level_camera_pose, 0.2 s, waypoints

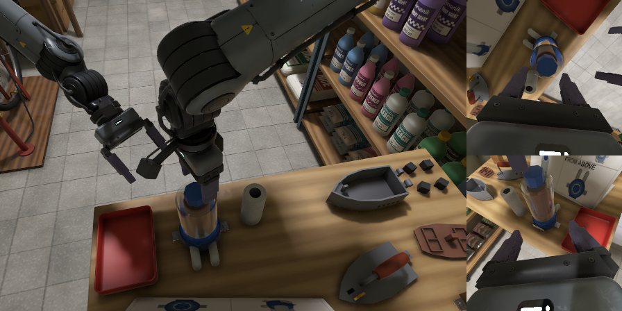R -172 534 380, 63 58 -52, -64 0 -77, 94. L -48 472 295, 0 100 0, -58 0 81, 66. Base. Camera 710, 3 79 61, 100 -4 0
R457634345563558448436500423094 L488618324500600500442500581066 B500500500

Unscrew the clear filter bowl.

R457633345 L487620324
